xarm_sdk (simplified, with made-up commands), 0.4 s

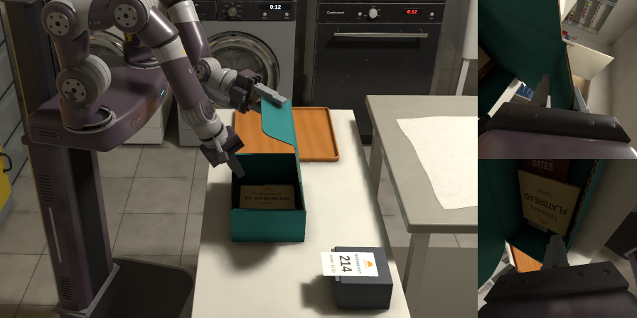R 421 -113 95, 37 29 -88, -70 -54 -47, 0. L 513 -77 270, 92 -32 -20, 23 7 97, 32. Base. Camera 777 -1438 986, -22 82 -53, 97 26 0
right.set_servo_cartesian([421.3, -113.3, 94.7, -152.0, 0.2, -52.1])
right.set_gripper_position(0)
left.set_servo_cartesian([512.6, -77.4, 270.5, 101.7, 7.9, 72.3])
left.set_gripper_position(287)
base.move(0.0, 0.0, 0.0)

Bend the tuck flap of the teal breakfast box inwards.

right.set_servo_cartesian([420.9, -113.2, 94.5, -152.0, 0.2, -52.0])
left.set_servo_cartesian([511.0, -77.1, 229.2, 101.1, 7.5, 72.3])
left.set_gripper_position(445)
base.move(-0.1, -0.1, 0.0)
